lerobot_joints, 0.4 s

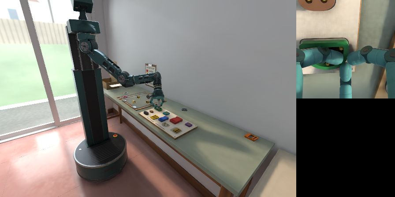R joints -45 42 59 -34 -90 -108, 495 342 12, -6 5 -100, -86 50 7, 8, tips 0 -13 136, 10 6 135, -10 6 135. Torso joints 607. Base. Camera 1218 -286 463, -75 56 -36, 59 80 0
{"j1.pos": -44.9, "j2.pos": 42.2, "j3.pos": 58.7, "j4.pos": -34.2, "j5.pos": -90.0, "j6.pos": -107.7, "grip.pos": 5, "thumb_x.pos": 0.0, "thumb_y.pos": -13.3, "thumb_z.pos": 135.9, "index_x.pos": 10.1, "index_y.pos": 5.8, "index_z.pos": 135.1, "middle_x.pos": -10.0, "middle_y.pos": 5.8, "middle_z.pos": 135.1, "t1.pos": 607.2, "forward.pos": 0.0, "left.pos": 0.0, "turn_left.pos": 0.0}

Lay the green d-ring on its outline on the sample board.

{"j1.pos": -44.9, "j2.pos": 42.2, "j3.pos": 57.9, "j4.pos": -34.2, "j5.pos": -89.3, "j6.pos": -107.3, "grip.pos": 0, "thumb_x.pos": 0.0, "thumb_y.pos": -8.2, "thumb_z.pos": 132.5, "index_x.pos": 9.0, "index_y.pos": 0.8, "index_z.pos": 132.3, "middle_x.pos": -8.9, "middle_y.pos": 1.7, "middle_z.pos": 132.4, "t1.pos": 607.2, "forward.pos": 0.0, "left.pos": 0.0, "turn_left.pos": 0.0}
